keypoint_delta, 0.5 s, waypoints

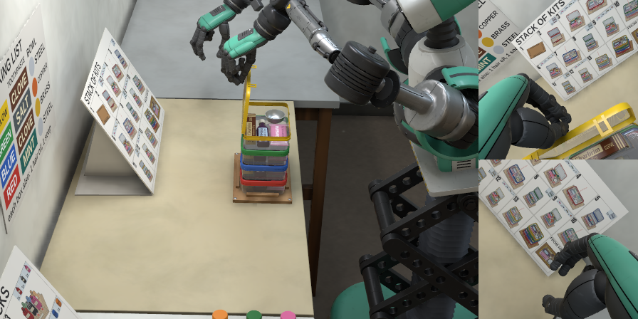R -66 875 1917, -8 100 -3, -94 -8 -34, 34, tips 15 22 124, 24 71 125, 7 71 125, -10 40 66, -21 39 60. L 10 792 1603, 0 100 3, 100 0 -2, 0, tips 15 -42 124, 24 -51 126, 6 -50 125, -10 -42 60, -21 -41 54. Base. Camera 1075, 1 54 84, 100 -1 0

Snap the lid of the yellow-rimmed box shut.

R500500500503501500494499497t500499500i500501500m500500500r500500499l500500500 L576524500507499499498500500t500497499i500503498m500502499r500500499l500500500 B500500500
